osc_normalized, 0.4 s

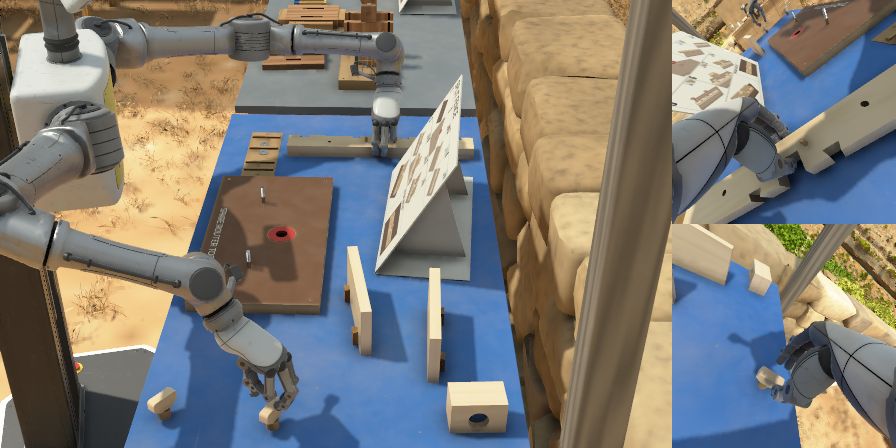R 341 -653 854, 0 0 -100, 75 -67 0, 33, tips 15 26 134, 26 75 136, 7 75 135, -11 44 71. L 746 219 802, 0 0 -100, 25 97 0, 24, tips 15 -30 134, 26 -70 136, 7 -70 135, -11 -46 61. Camera 227 -1806 1923, 16 82 -54, 98 -20 -1

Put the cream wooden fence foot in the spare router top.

[0.000, 0.000, 0.000, 0.000, 0.000, 0.000, 0.36, 0.000, 0.000, 0.000, 0.000, 0.000, 0.000, 0.000, 0.000, 0.000, 0.000, 0.000, 0.000, -0.006, 0.003, 0.096, 0.000, 0.000, 0.000, 0.82, 0.000, 0.000, 0.000, 0.000, 0.000, 0.000, 0.000, 0.000, 0.000, 0.000, 0.000, 0.000]
